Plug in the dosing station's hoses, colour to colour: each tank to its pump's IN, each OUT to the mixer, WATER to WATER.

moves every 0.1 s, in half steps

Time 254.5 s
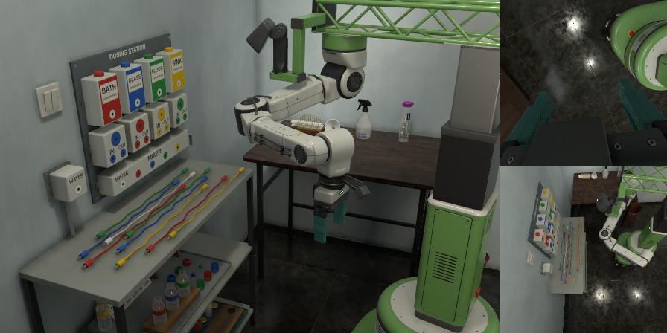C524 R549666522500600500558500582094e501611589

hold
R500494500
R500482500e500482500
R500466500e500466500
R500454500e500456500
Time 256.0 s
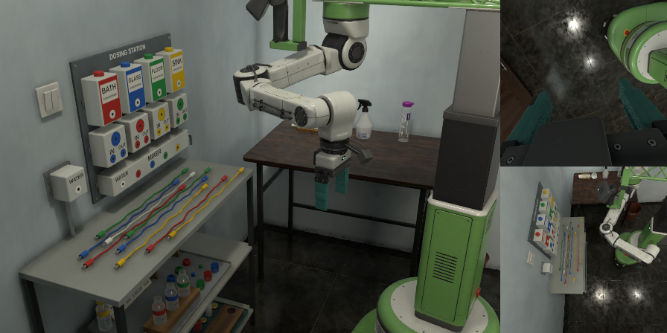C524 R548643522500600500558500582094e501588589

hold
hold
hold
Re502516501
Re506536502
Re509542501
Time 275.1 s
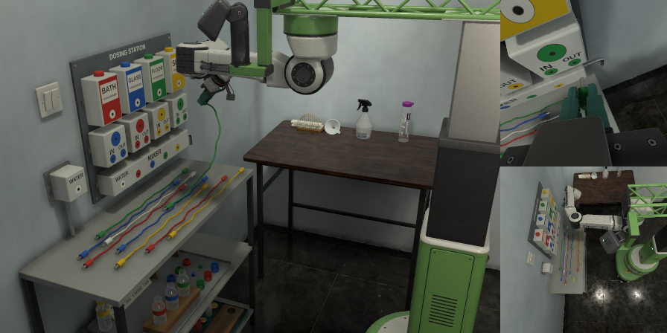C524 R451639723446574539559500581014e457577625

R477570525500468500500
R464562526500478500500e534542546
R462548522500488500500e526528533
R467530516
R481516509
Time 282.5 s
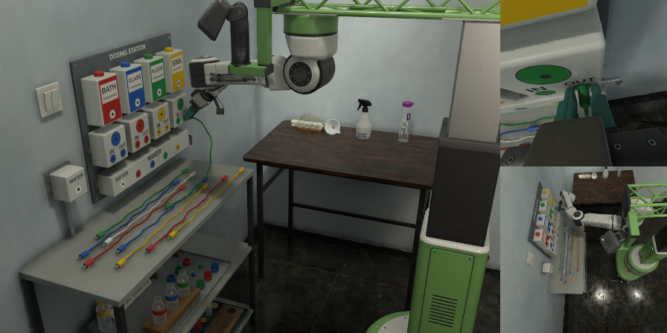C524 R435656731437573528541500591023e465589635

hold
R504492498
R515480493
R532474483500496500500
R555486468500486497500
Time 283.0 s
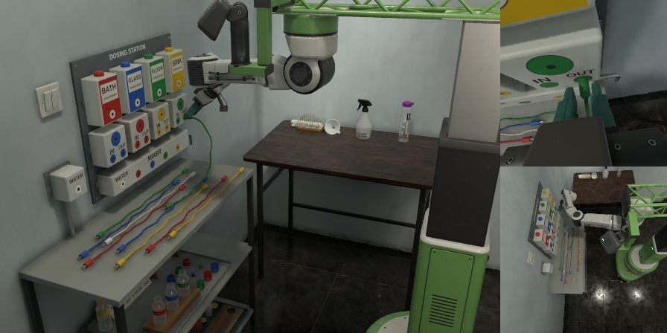C524 R439652728437573527539500592023e463587634

R562504451500474497500e500500500
R540522433500466500500e497506493
R513534416500462500500e492514484
R494538405500460500500e485520472
R488536400500460500500e483524466
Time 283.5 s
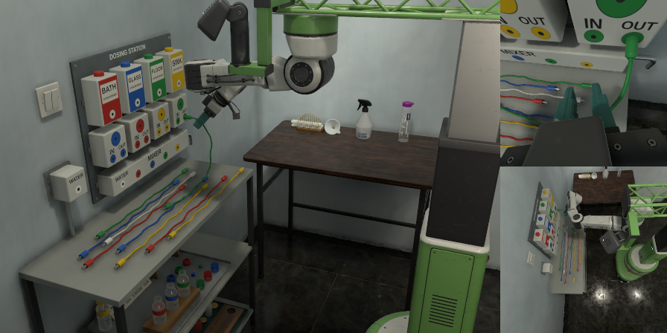C524 R446659708432573506508499600023e461590630

R482534398500462500500e480526456
R480534397500462500500e481528454
R480534397500460500500e482526453
R480534397500460500500e483526451
R479536399498462499500e486528448
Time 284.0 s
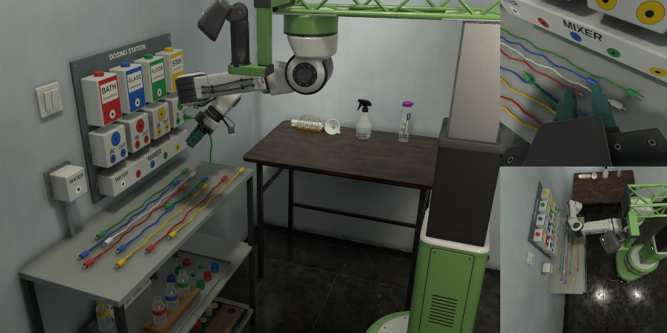C524 R440668680434573482472498596023e456597617

R476538402500462497500e488530447
R474542405501462498500e491532447
R471544406500462500500e493532448
R470544408500462500500e496532450
R469546409500462500500e499532450
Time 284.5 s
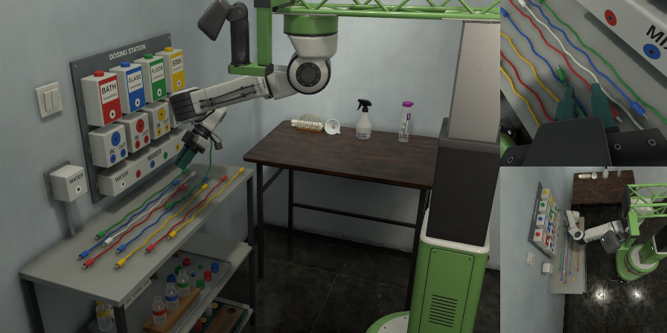C524 R434679658444574463444498583023e454605603

R465554414500464500500e502534452
R469562424500468500500e506536460
R474564440500478500500e510536475
R480560459500486500500e512530486
R486548478
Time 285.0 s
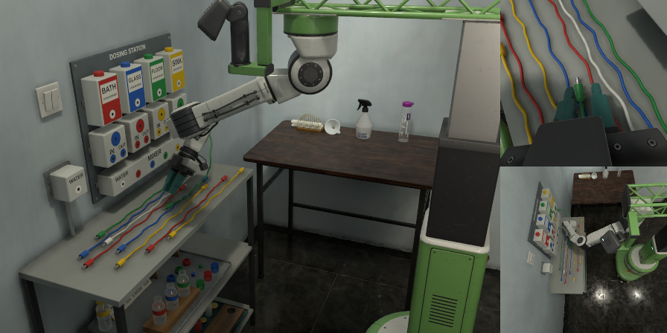C524 R426695640455574450425498566023e456614594

R493530490
R498514496
hold
hold
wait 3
R499498502
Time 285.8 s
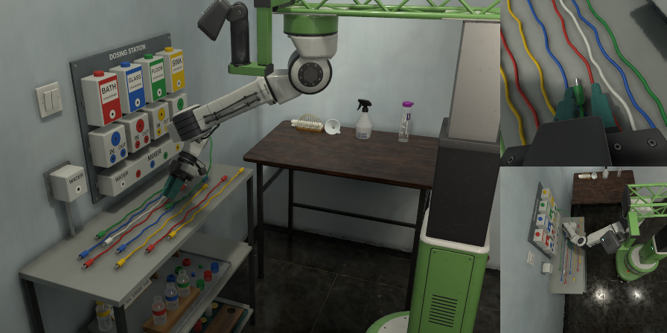C524 R425699638455574450425498566023e457616594

hold
hold
R502498501
hold
R500498500500500500487
R506498502500500497500
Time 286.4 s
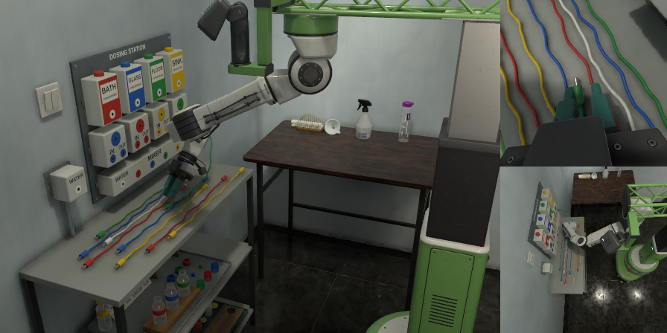C524 R425698638455574450425498566023e457616594

R513500506
R517500510500500497500
R517500510
R517498507
R517498507
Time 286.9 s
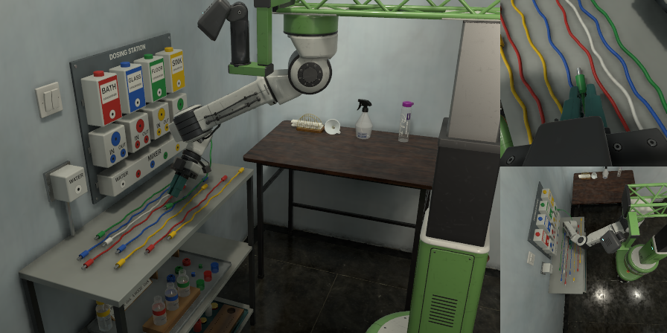C524 R429698641456575450425500566009e457617596

R511504505
R505510503
R500514500
R500514500
R498514499
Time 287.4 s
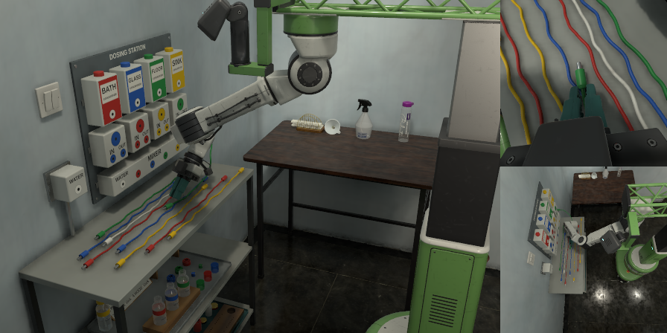C524 R430701641456575450425500566009e458619597

R498516496
R496518495
R498518496e503502507
R498512499e501500506
R498504499500500500524
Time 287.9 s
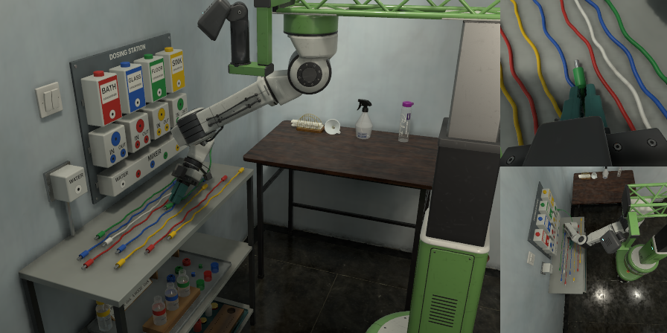C524 R429705640456575450424500566009e459620598

hold
hold
hold
hold
hold
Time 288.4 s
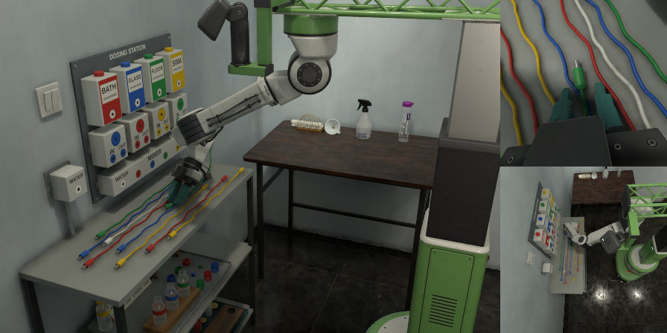C524 R429706640456575450425500566033e459620598

R500498500
R500494500
R498488499500500500489
R490490483
R480496466
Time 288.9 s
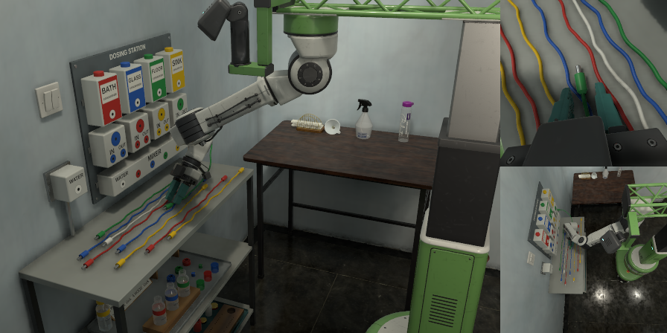C524 R428704638456575450425500566027e459619596

R482500470
R492500487
R498504499
R500508500
hold
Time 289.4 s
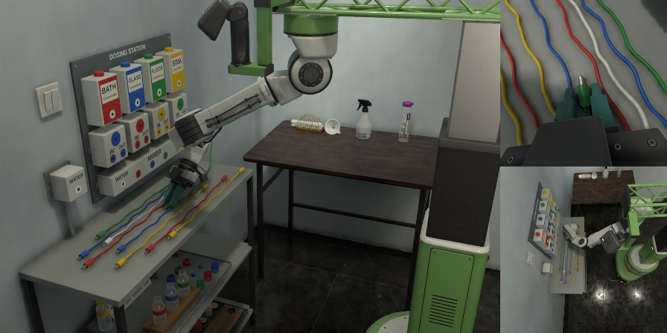C524 R426704635456575450424500566022e458619593

R500506500
R500506500500502500477
hold
hold
hold
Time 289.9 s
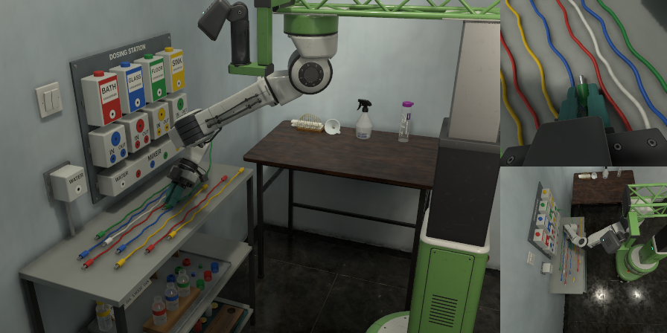C524 R426705635456574449425501566015e458619593

R499506502502500501500
hold
hold
hold
R499482502
R499460502502504501500e484474484
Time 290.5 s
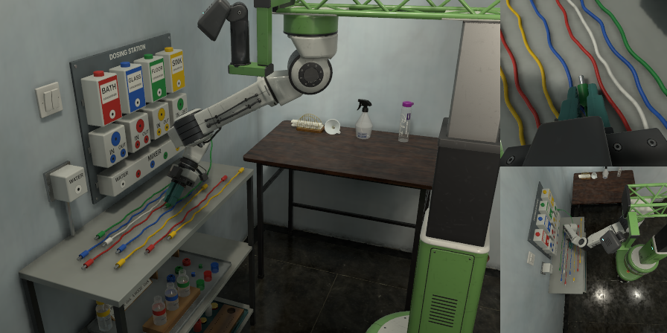C524 R426703636456574450425500566014e458619593

R496444502500514500500e478460479
R496444509500526500500
R494462523500536500500
R491482533500538500500
R490492545500540500500
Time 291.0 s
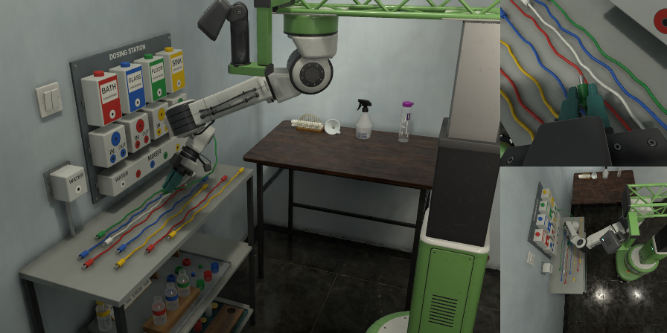C524 R424692641444575464446500584014e453610588

R490492552500540500500e492478514
R493494554500540500500e493478520
R497492559500540500500
R503488561500540500500
R508486565500538500500
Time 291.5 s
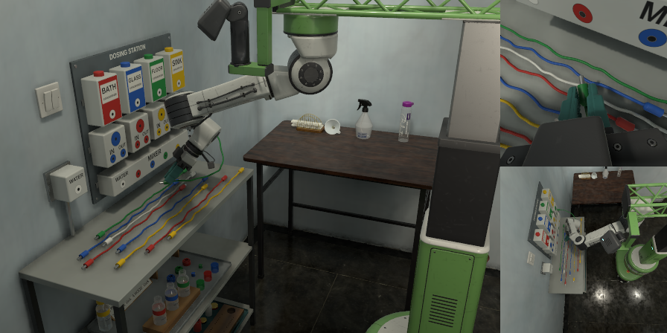C524 R423691655435574484477500597014e452605592

R512482565500538500500e496478519
R516480568500540500500e495474521
R522478569500540500500e495472521
R523476571501540498500e496476519
R523476571503540500500e497478518
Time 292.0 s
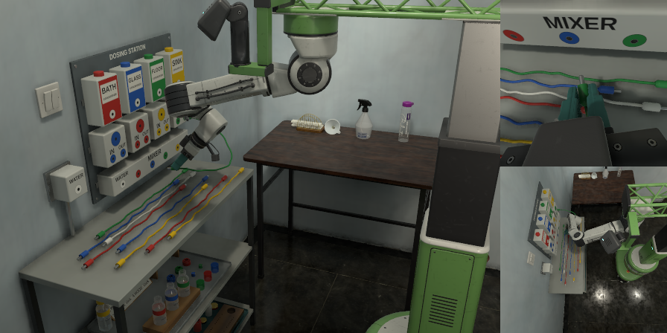C524 R428685675434574511517500599014e451599598

R522476569502538501500e499480519
R504482567500534500500e501482523
R485486563500526500500
R473494545500516500500
R474500526
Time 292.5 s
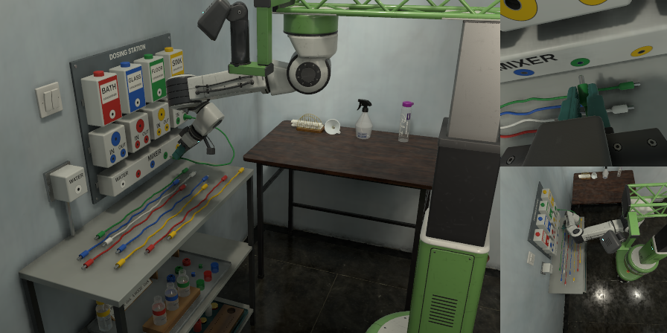C524 R426681690438574526539500592014e451595603

R483500510
R493500503
hold
R501500498
hold
R498498499500502500500
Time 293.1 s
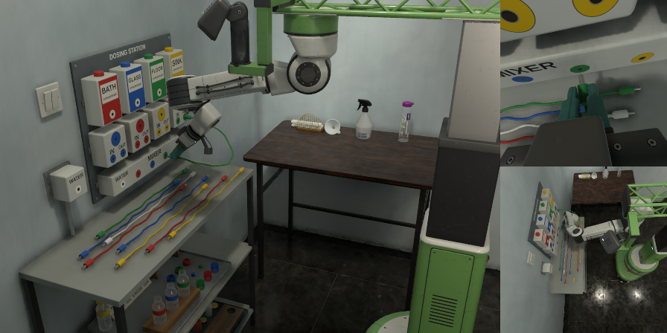C524 R425682691438574526539500592014e451596604

R494498501502506501500
R492498501500506503500
R488498504
R487498505
R485498507e501498506
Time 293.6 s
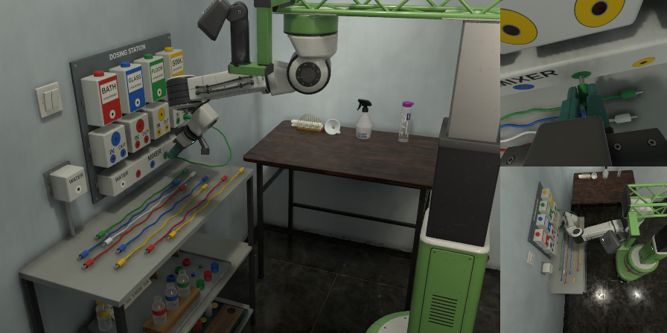C524 R423681691438573529542500591014e451596603

R483498507502500501500e501498506
R476498510e501498508
R476498510502500504500e501498508
R473498510504500505500
R469496512
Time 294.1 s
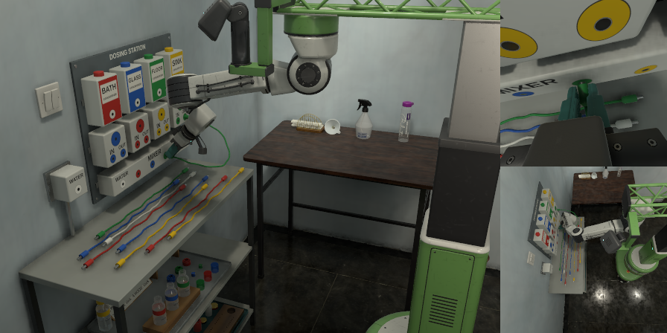C524 R420681693439574529542500591014e451595605

R465496514504502508500
R466496513
hold
hold
hold
R472496512
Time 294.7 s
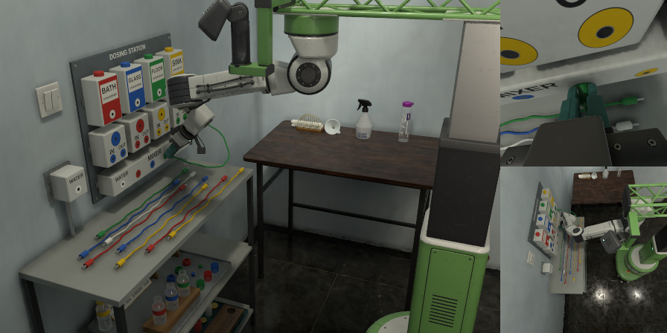C524 R419681693439574529543500590014e451595605

R480496508504500508500
R488496504503500507500
R496498499502500504500
R501498498
R501498498
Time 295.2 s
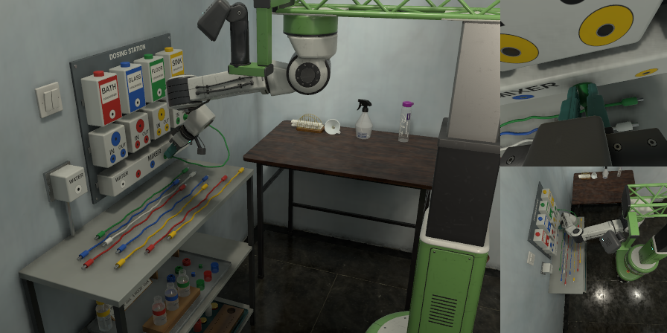C524 R419681693438573529542500591014e451596604

hold
hold
R501498498500500500510
R501498498500500500509
hold
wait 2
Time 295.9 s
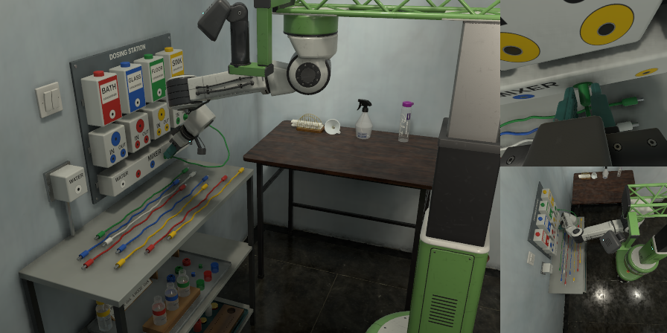C524 R419681693438573530542499591023e451596604

hold
R507494497498500499500
R523480492497502498500e495480494
R540470485498506496500e490470483
R554470479498518499500e486466468
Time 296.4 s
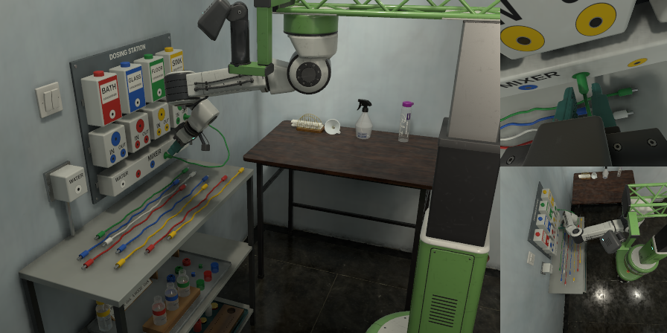C524 R424677691440574530544500590023e450592602

R559482479498528499500
R554492482500536500500
R550502484500538500500
R549508486500540500500e493480465
R551508487500540500500
